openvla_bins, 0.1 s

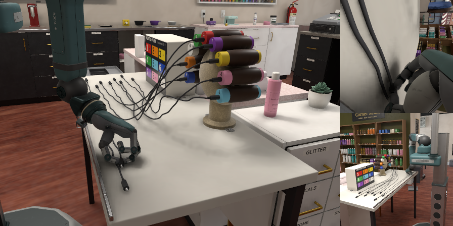R -113 124 687, 14 91 -38, 98 -8 17, 2, tips 16 32 108, 19 54 111, 6 44 69. Camera 370, 2 -93 -36

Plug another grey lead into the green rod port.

128 123 126 128 128 128 0 128 128 128 128 128 128 128 128 127
